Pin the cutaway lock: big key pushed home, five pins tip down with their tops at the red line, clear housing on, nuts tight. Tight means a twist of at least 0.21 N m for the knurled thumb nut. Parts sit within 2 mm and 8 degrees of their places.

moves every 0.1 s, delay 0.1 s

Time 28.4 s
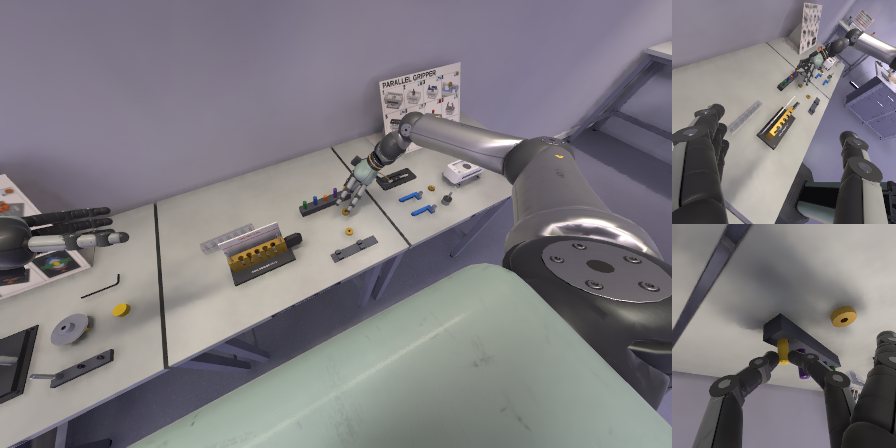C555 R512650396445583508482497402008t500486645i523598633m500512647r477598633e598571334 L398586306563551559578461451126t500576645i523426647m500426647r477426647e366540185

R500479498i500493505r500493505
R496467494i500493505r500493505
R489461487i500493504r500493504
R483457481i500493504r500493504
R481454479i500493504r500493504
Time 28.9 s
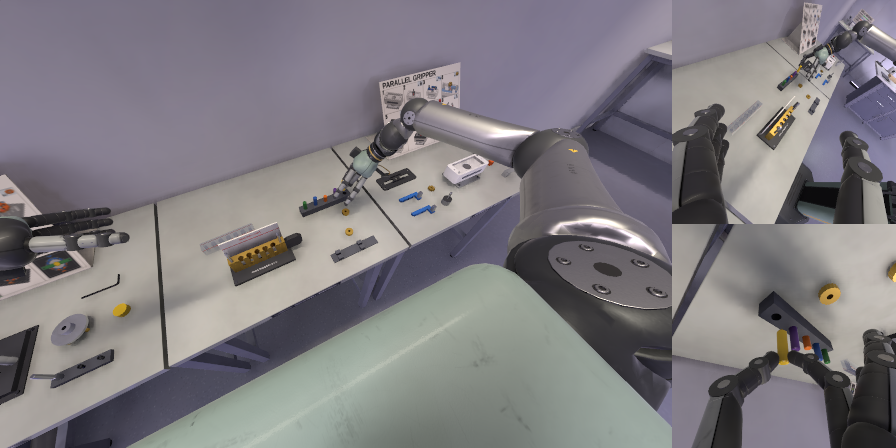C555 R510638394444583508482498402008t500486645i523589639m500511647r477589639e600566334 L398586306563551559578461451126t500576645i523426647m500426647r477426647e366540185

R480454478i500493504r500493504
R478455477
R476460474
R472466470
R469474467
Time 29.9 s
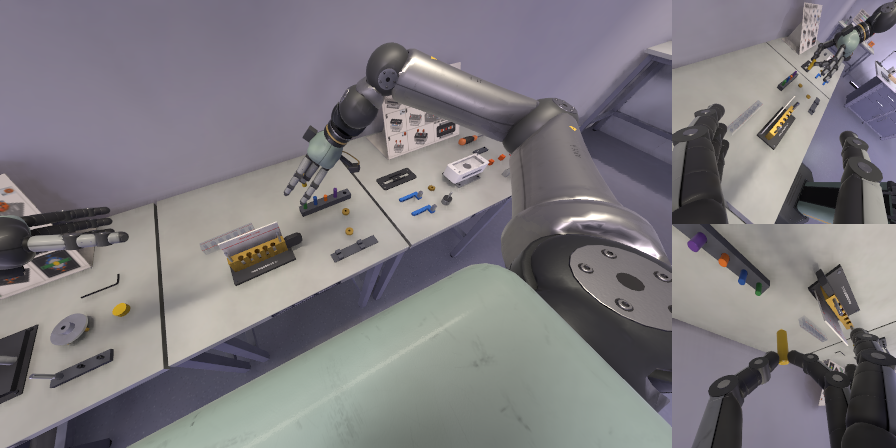C555 R479605363445583508482498402008t500486645i523580644m500511647r477580644e590557341 L398586306563551559578461451126t500576645i523426647m500426647r477426647e366540186

R465508462
R465513463
R467519464
R469525466
R472528469
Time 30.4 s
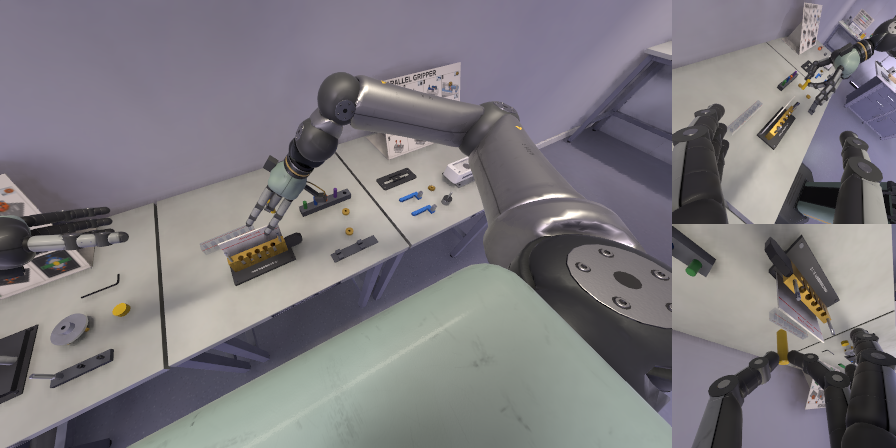C555 R460612342445583508482497402008t500486645i523580644m500511647r477580644e572562346 L399586306563551559578461451126t500576645i523426647m500426647r477426647e366540186

R475531472
R480527478
R486520484e483511498
R494511491
R498504495
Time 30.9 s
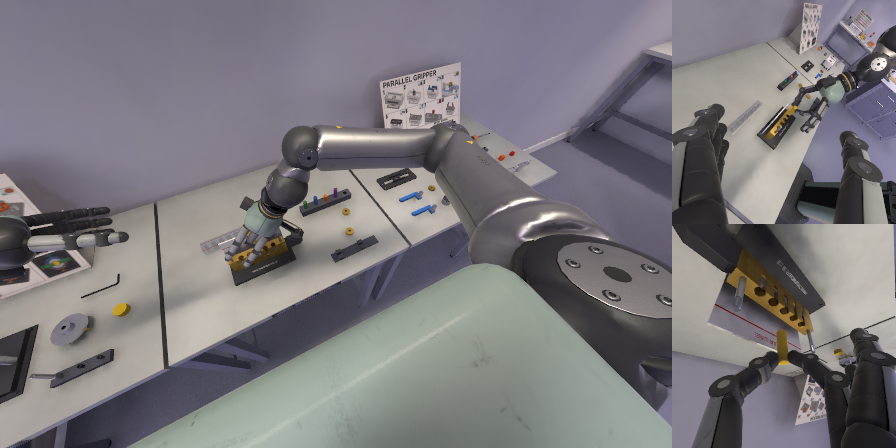C555 R447627329445583508482497402008t500486645i523580644m500511647r477580644e557571346 L399586306563551559578461451126t500576645i523426647m500426647r477426647e366540186

R501501498
R501499499
hold
R501499499
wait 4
R502500500
hold
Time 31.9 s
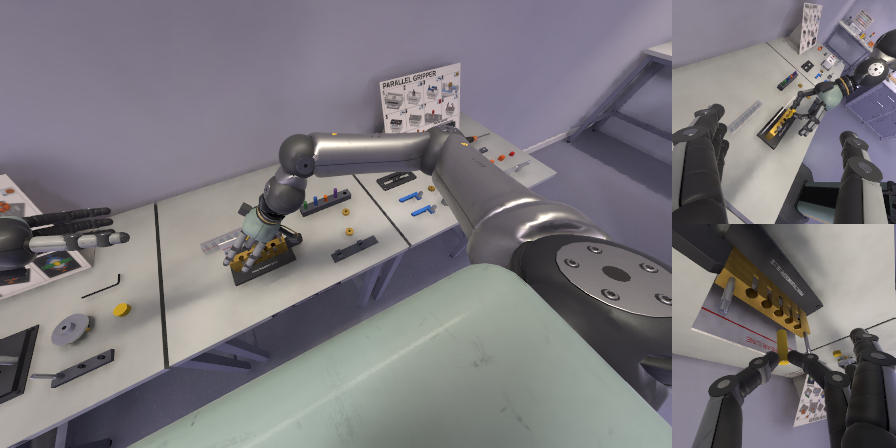C555 R446628328444583508482497402008t500486645i523580644m500511647r477580644e556573346 L399586306563551559578461451126t500576645i523426647m500426647r477426647e366540186

hold
hold
R502505500
R503511500
R504514500
R504513501
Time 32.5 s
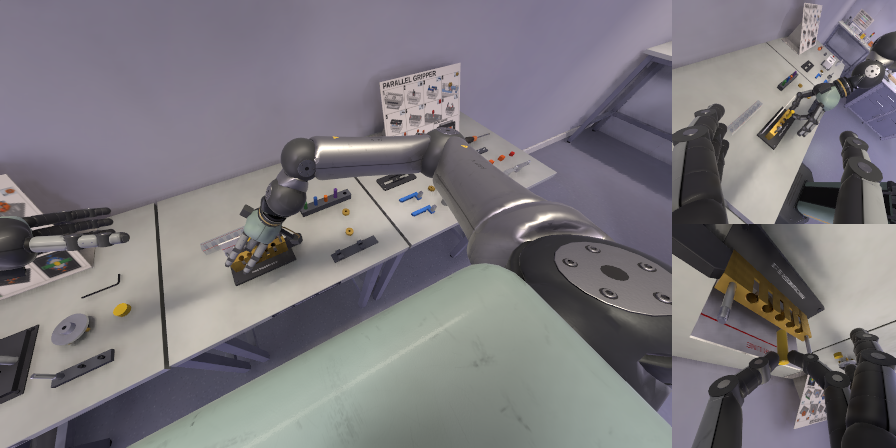C555 R446631328444583508482497402008t500486645i523580644m500511647r477580644e557574345 L399586306563551559578461451126t500576645i523426647m500426647r477426647e366540186

R503512500
R502511499
R501510498
R502510498
R502506498
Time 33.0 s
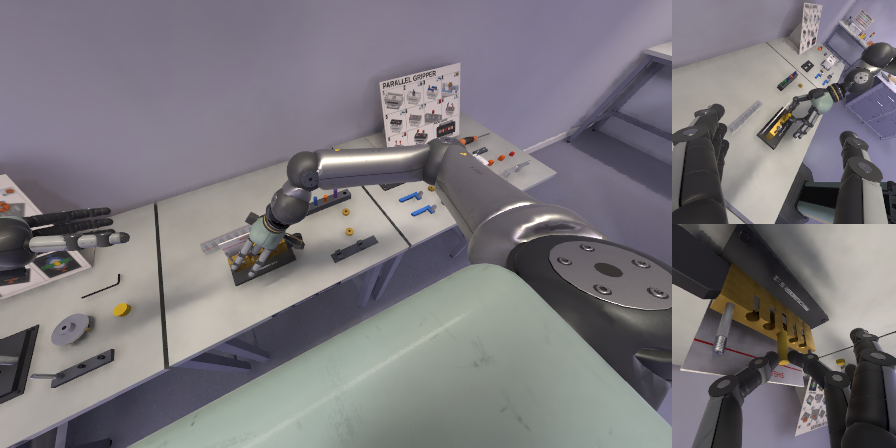C555 R447638328444583508482497402008t500486645i523580644m500511647r477580644e559578344 L399586306563551559578461451126t500576645i523426647m500426647r477426647e366540186

hold
hold
Rt500509497i500499500m500487495r500499500
Rt500503499m500495498
Rt500499500i500501500m500501500r500501500
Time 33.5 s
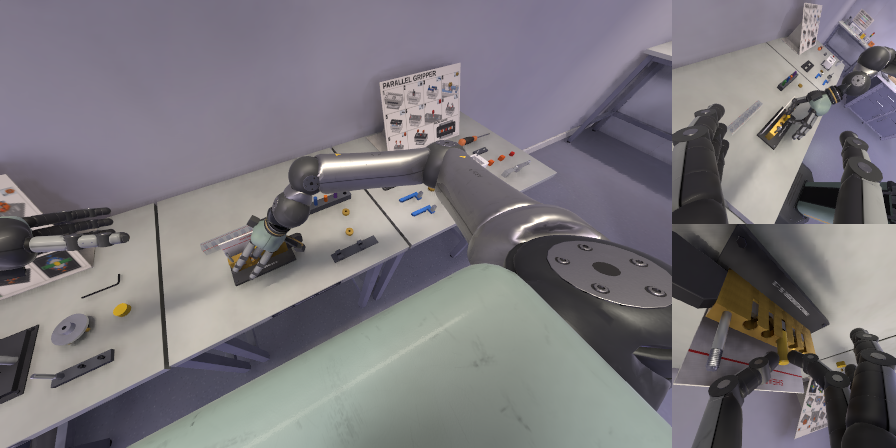C555 R447640328444583508482497402008t500486645i523580645m500511647r477580644e559579344 L399586306563551559578461451126t500576645i523426647m500426647r477426647e366540186

Ri500501500r500501500
Rt500499500
Rt500499500m500500499
Rt500497500m500502500
Rt500494499i500507496m500507499r500507496
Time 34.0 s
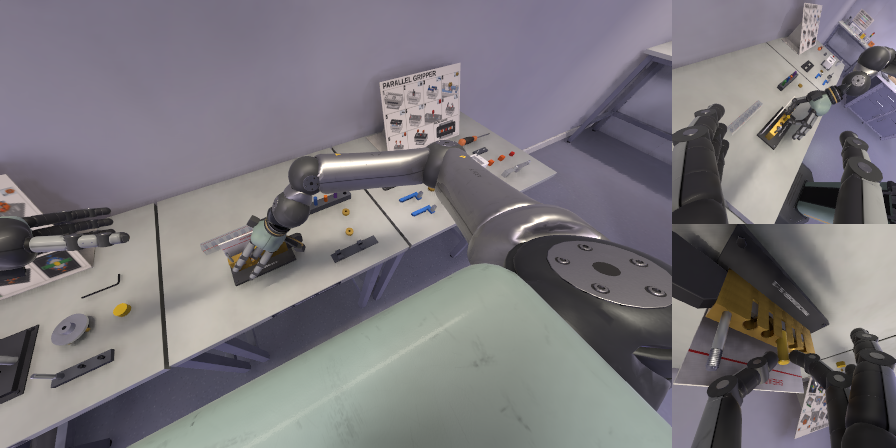C555 R447640328444583508482497402012t500484645i523581644m500513647r477581644e559579344 L399586306563551559578461451126t500576645i523426647m500426647r477426647e366540186

Rt500494500i500512493m500506500r500512493
Rt500497500i500513492r500516489
R501497500i500512492r500515489
R502485500i500509493
R504471503i500508494r500507494
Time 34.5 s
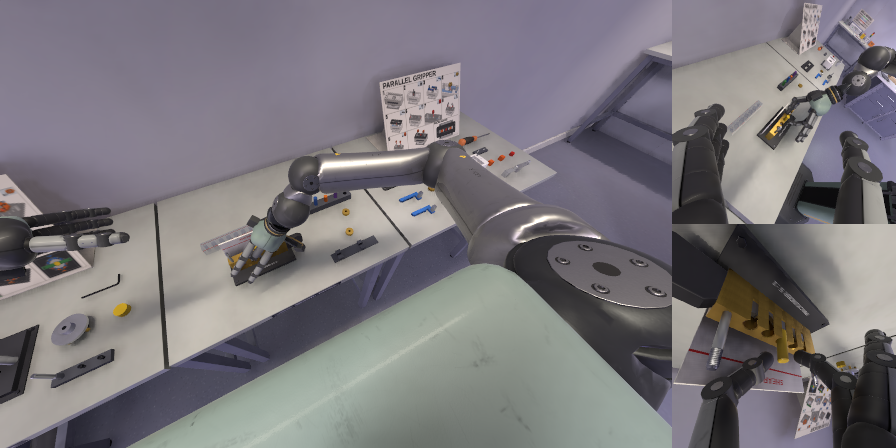C555 R447639328444583508482497402023t500479645i523593637m500519647r477595635e559579344 L399586306563551559578461451126t500576645i523426647m500426647r477426647e366540186

R512464511
R521466521
R529477530i500503497
R534488536
R536495538e540491494
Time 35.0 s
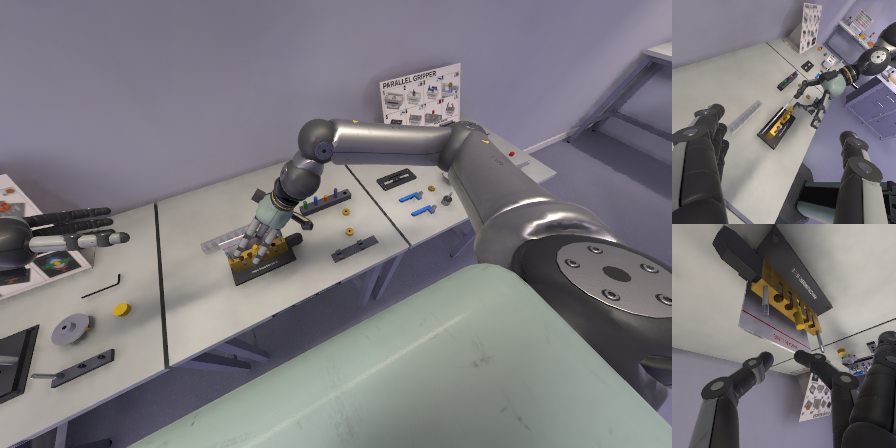C555 R455624336444583508482497402023t500479645i523601631m500519647r477602629e567570346 L399586306563551559578461451126t500576645i523426647m500426647r477426647e366540186

R536499539e538492492
R535503537e534496490
R535506538e531498489
R535509538501499500500e525498490
R535512538
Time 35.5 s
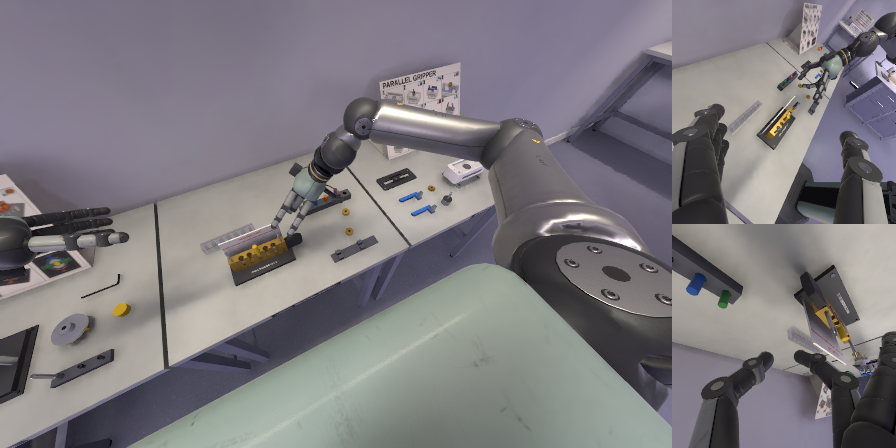C555 R473624357444583507482497402023t500479645i523602629m500519647r477602629e587567341 L399586306563551559578461451126t500576645i523426647m500426647r477426647e366540186

R534516536
R534519535
R533520535
R532520534
R530519531
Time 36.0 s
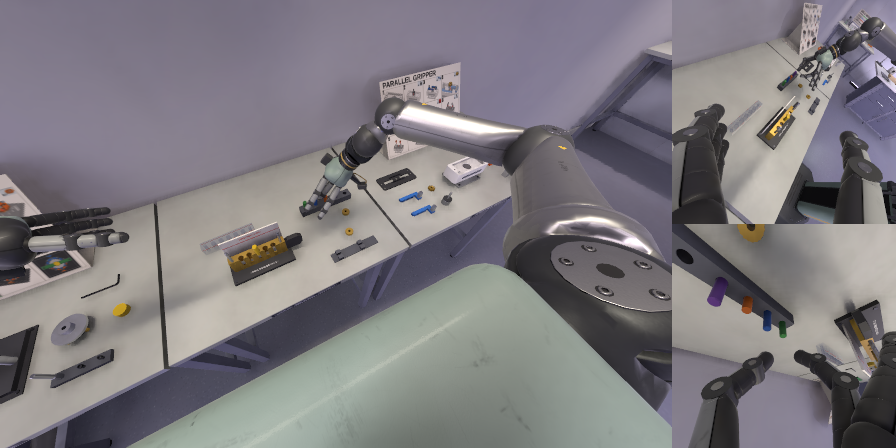C555 R491633378444583507483497401023t500479645i523602629m500519647r477602629e596567336 L398586306563551559578461451126t500576645i523426647m500426647r477426647e366540185

R527517528
R519511520
R511506511
R506503505
R502500502
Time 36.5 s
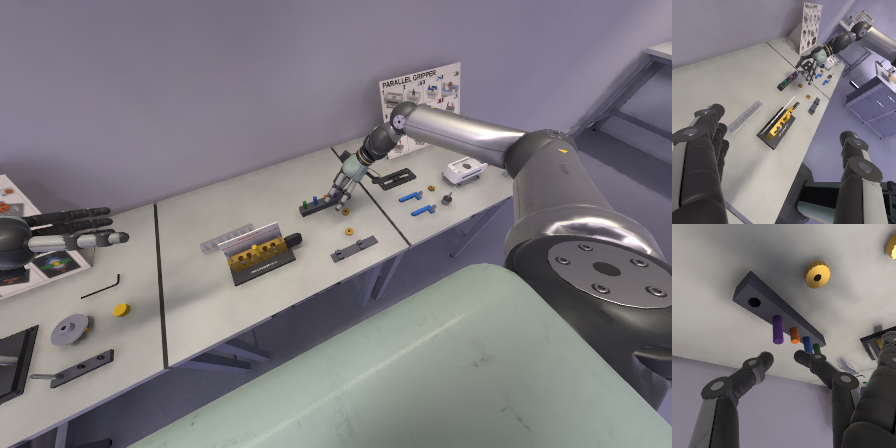C555 R503641391444582507483497401023t500479645i523602629m500519647r477602629e597568335 L398586306563551559578461451126t500576645i523426647m500426647r477426647e366540185

R501499500
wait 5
R500499499
hold
hold
R500499499
hold
R500500499
R500506499
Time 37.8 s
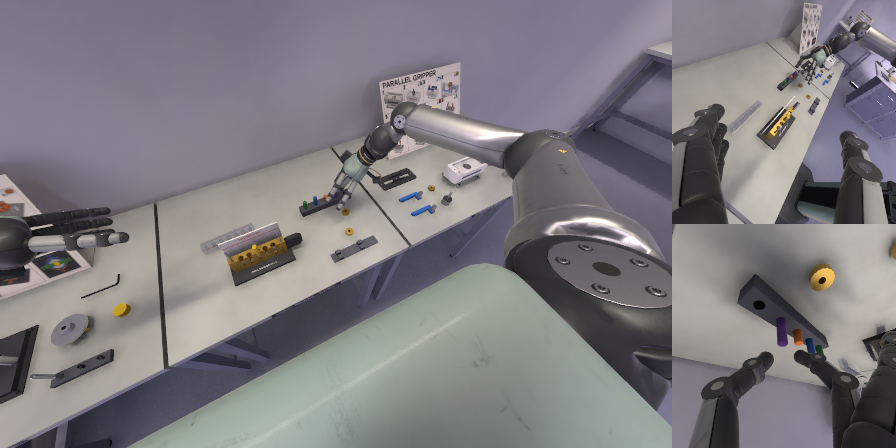C555 R503641392444583507483497401023t500479645i523602629m500519647r477602629e597568335 L398586306563551559578461451126t500576645i523426647m500426647r477426647e366540185

R500511499
R500513499
R501511499
R501506499
hold
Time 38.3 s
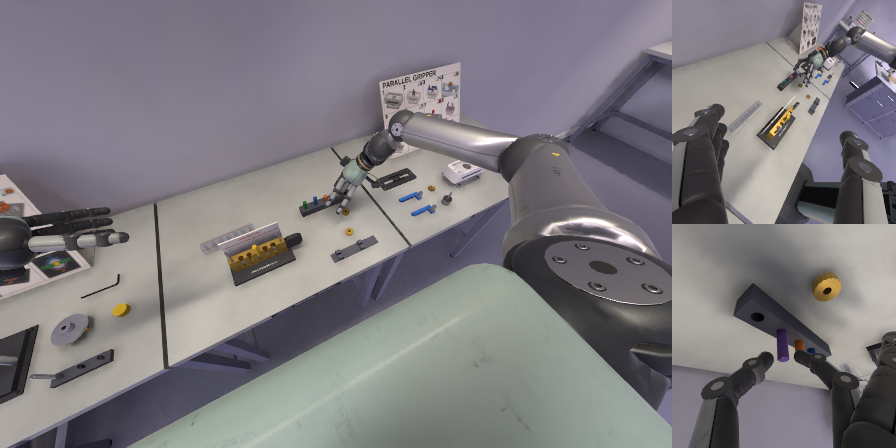C555 R503647392444583507483497401023t500479645i523602629m500519647r477602629e596570335 L398586306563551559578461451126t500576645i523426647m500426647r477426647e366540185

hold
Rt500501500m500498500
Rt500505500m500495500
hold
Rt500505500m500495500
Rt500505500m500495500
Rt500505500m500495500
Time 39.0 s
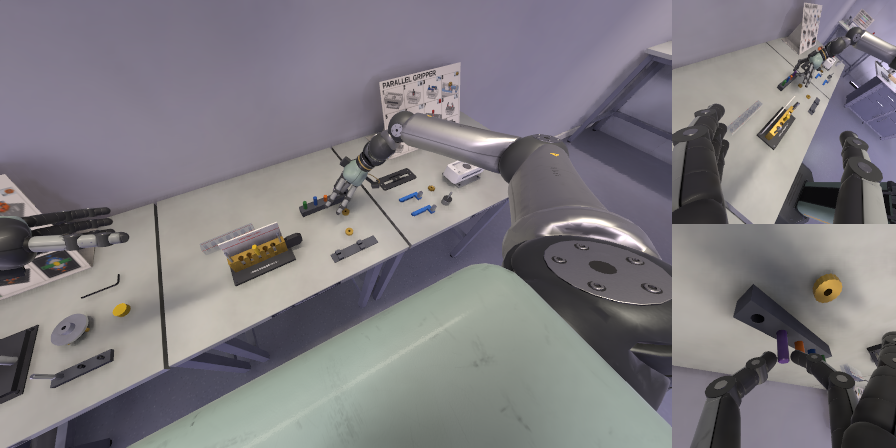C555 R503647392444583507483497401014t500483645i523602629m500515647r477602629e596571335 L398586306563551559578461451126t500576645i523426647m500426647r477426647e366540185

Rt500501500m500498499
Rt500504498i500498501m500492496r500499501
Rt500507497i500494505m500486494r500496504
Rt500510495i500494505m500484492r500494505
R501498499i500494505r500494505
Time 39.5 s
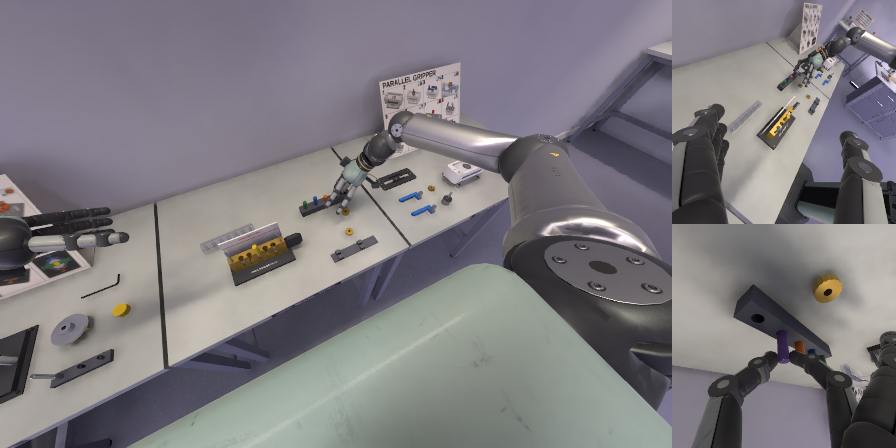C555 R503647392444583507483497401010t500485645i523600631m500512646r477601630e596571335 L398586306563551559578461451126t500576645i523426647m500426647r477426647e366540185

R500487499t500510496i500494505m500484494r500494505
R498474497i500493505m500485494r500494505
R489468487i500493504r500493505e502486502
R480468477i500493504r500493505e500490502
R475468472i500493504r500496503e497493503
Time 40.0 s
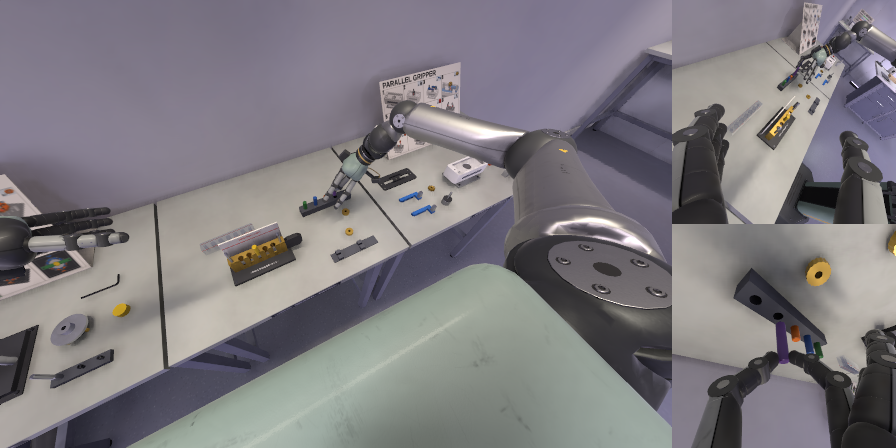C555 R501639389444582508483497401009t500486644i523590638m500512646r477592638e597567335 L398586306563551559578461451126t500576645i523426647m500426647r477426647e366540185

R473468470i500493504r500496502e495493504
R472469469i500493504r500498501
R471468469i500493503
R472469469r500497501
R472469468
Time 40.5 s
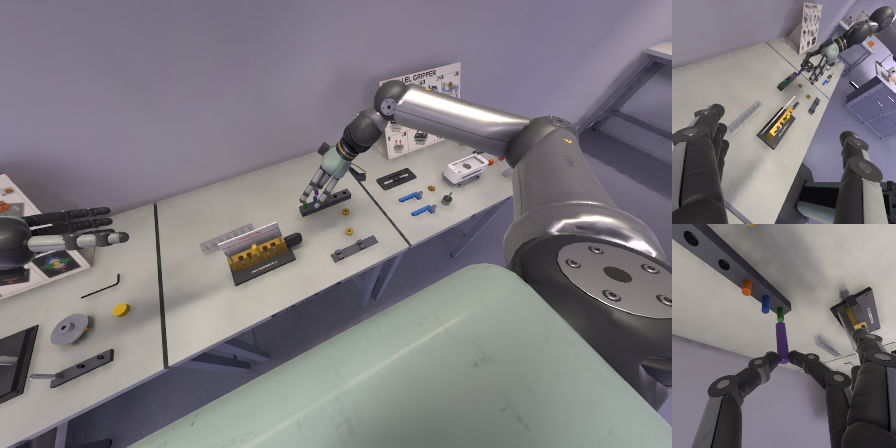C555 R486622374444583508483498402009t500486644i523581644m500512646r477587641e594563338 L398586306563551559578461451126t500576645i523426647m500426647r477426647e366540185

R471473468i500499501r500496502
R469476466r500495502
R468482465
R467486464499500501500
R467491463r500497501e466495510
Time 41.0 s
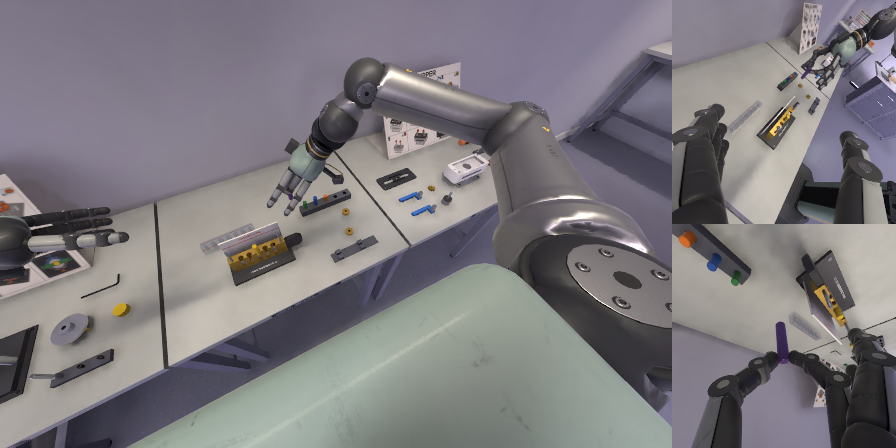C555 R469608356444583508483498402009t500486644i523578645m500512646r477580644e582560344 L399586306563551559578461451126t500576645i523426647m500426647r477426647e366540186

R466495462
R466499461
R466504462
R469514465
R474525470
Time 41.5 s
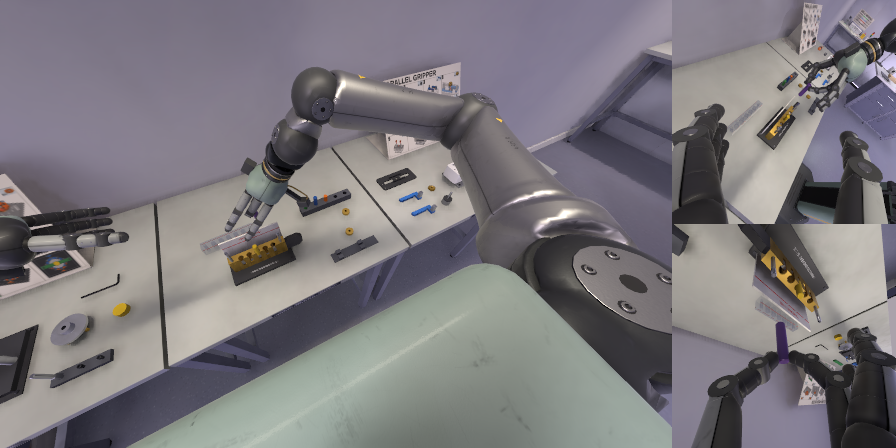C555 R451607335444582507483497402009t500486644i523578645m500512646r477577645e561559348 L399586306563551559578461451126t500576645i523426647m500426647r477426647e366540186

R481536478
R490540487
R497535493
R501525498
R502513500
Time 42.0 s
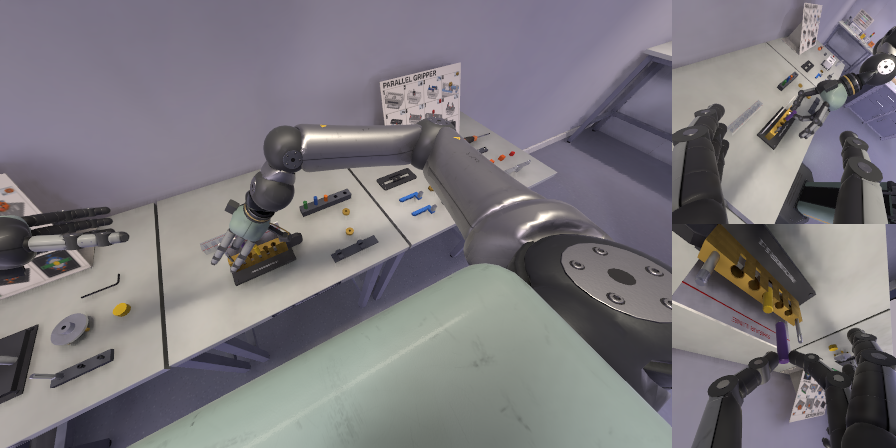C555 R441625325444583507483497402009t500486644i523578645m500512646r477577645e551570346 L399586306563551559578461451126t500576645i523426647m500426647r477426647e366540186

R502505499
R501501499
hold
hold
hold
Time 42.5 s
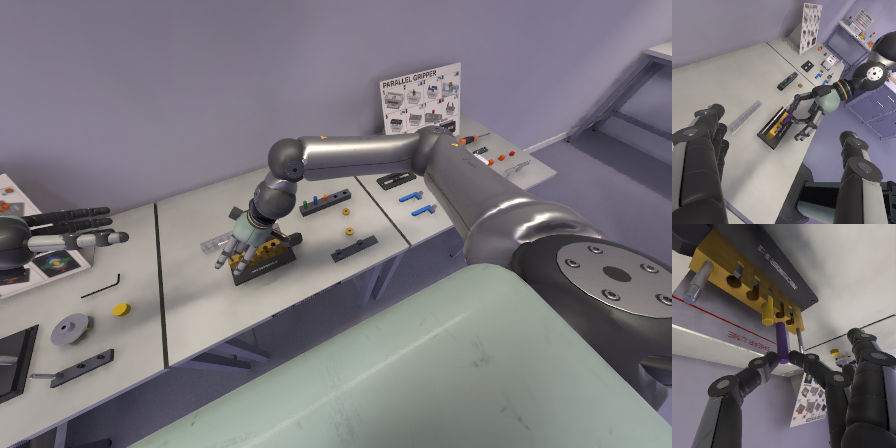C555 R441629325444582507483497402009t500486644i523578645m500512646r477577645e551573346 L399586306563551559578461451126t500576645i523426647m500426647r477426647e366540186

hold
hold
R502499500
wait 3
R503504499
R504510499
R503512499
R502510499
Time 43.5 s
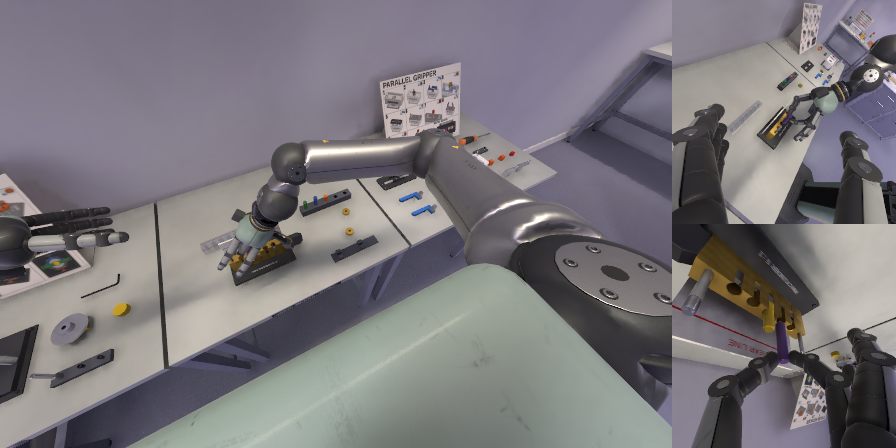C555 R442632325444582507483497402009t500486644i523578645m500512646r477577645e552574345 L399586306563551559578461451126t500576645i523426647m500426647r477426647e366540186

R501510500e502503499
R501511500
R501511500
R502510499
R502506500
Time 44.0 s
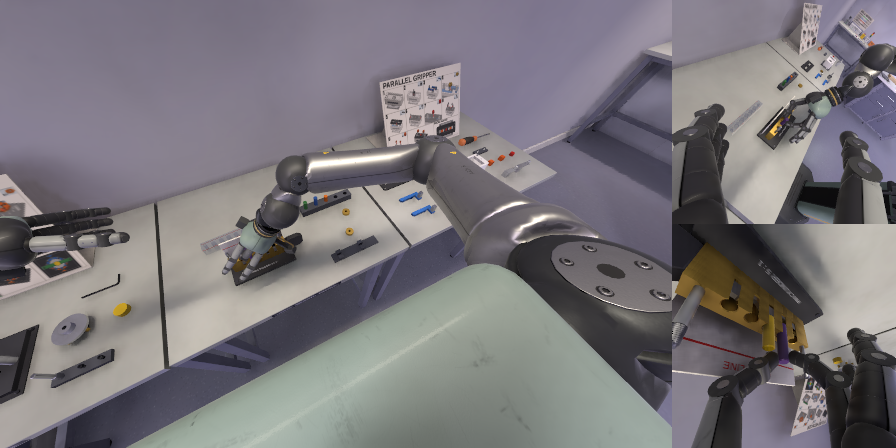C555 R442638325444582507483497401009t500486644i523578645m500512646r477577645e553577345 L399586306563551559578461451126t500576645i523426647m500426647r477426647e366540186

hold
hold
hold
hold
Rt500507497m500488495
Rt500502499m500496498
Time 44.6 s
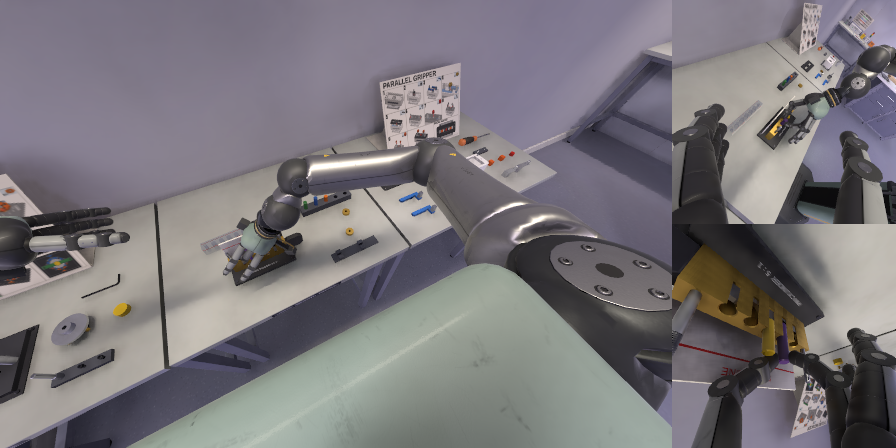C555 R442639325443582507483497401009t500486644i523578645m500512646r477577645e554578344 L399586306563551559578461451126t500576645i523426647m500426647r477426647e366540186

Rt500499500m500501500
hold
Rt500499500
R502499499t500499500m500501500
Rt500496500i500502499m500503500r500502499
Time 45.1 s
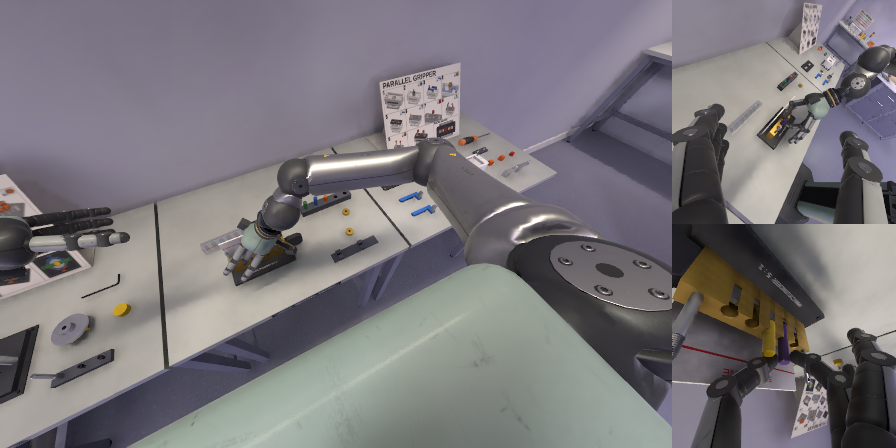C555 R442639325444582507483497401012t500484644i523578645m500514647r477577645e554578344 L399586306563551559578461451126t500576645i523426647m500426647r477426647e366540186

Rt500495500m500505500
Rt500494500m500503500
hold
R501496500t500499500
R502483501t500501500i500511494m500501500r500510495
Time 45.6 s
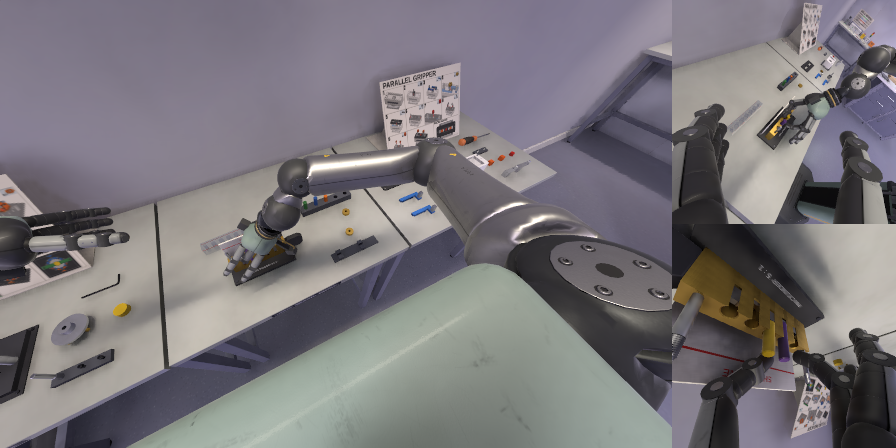C555 R442639325444582507483497401022t500478645i523579644m500518647r477579644e554578344 L399586306563551559578461451126t500576645i523426647m500426647r477426647e366540186

R505469504i500514492r500516491
R514464514i500514492
R525468526500499499500i500513491r500514490
R533479536i500510492
R536492541500500499500i500507494r500507494
